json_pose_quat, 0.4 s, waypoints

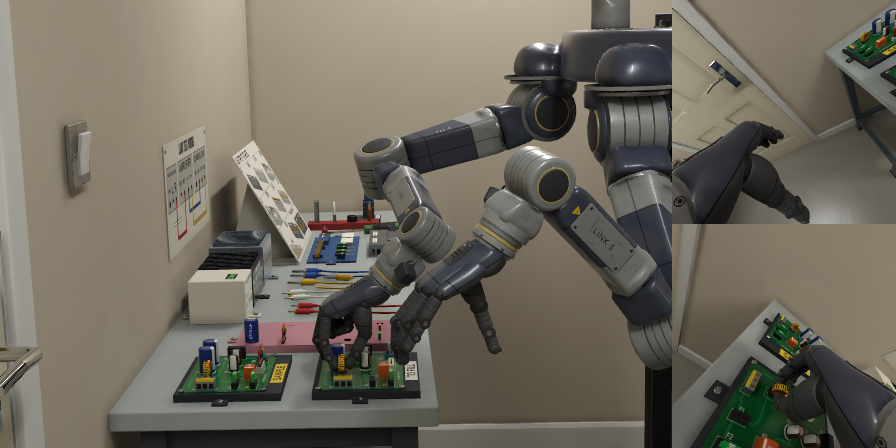R 490 73 842, 11 -5 -99, 97 -19 11, 7, tips 14 35 123, 23 57 125, 6 57 125, -10 43 56, -22 42 51. L 401 431 955, 0 0 -100, -100 0 0, 96, tips 15 12 123, 21 -106 124, 4 -106 125, -13 -107 122, -28 -104 102. Base. Camera 692 1740 1339, -12 -98 -17, -99 13 -3
{"right": {"position": [0.490, 0.073, 0.842], "rotation": [0.053, 0.771, 0.634, 0.026], "gripper": 0.007, "thumb": [0.014, 0.035, 0.123], "index": [0.023, 0.057, 0.125], "middle": [0.006, 0.057, 0.125], "ring": [-0.010, 0.043, 0.056], "little": [-0.022, 0.042, 0.051]}, "left": {"position": [0.401, 0.431, 0.955], "rotation": [0.001, 0.707, -0.707, 0.000], "gripper": 0.096, "thumb": [0.015, 0.012, 0.123], "index": [0.021, -0.106, 0.124], "middle": [0.004, -0.106, 0.125], "ring": [-0.013, -0.107, 0.122], "little": [-0.028, -0.104, 0.102]}, "base": [0.000, 0.000, 0.000]}

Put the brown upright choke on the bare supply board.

{"right": {"position": [0.490, 0.072, 0.827], "rotation": [0.050, 0.770, 0.636, 0.030], "gripper": 0.000, "thumb": [0.017, 0.061, 0.112], "index": [0.021, 0.044, 0.120], "middle": [0.005, 0.043, 0.118]}, "left": {"position": [0.401, 0.430, 0.956], "rotation": [0.000, 0.707, -0.707, -0.001]}}
